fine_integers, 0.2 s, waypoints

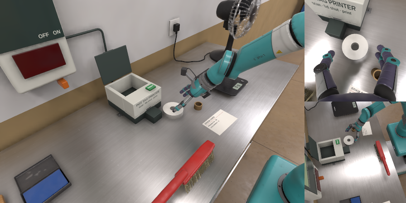R 512 -7 69, 59 21 -78, 34 -94 0, 94, tips 0 -55 123, 10 54 123, -10 54 123. Camera 216 439 492, 55 -55 -63, -72 -69 -3
51239,-679,6894,-28208,-4974,-9871,9411,0,-5466,12260,967,5419,12313,-967,5350,12335

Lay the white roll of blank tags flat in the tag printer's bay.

51024,-753,6840,-28262,-4988,-9714,9398,0,-5474,12255,967,5368,12282,-967,5384,12328
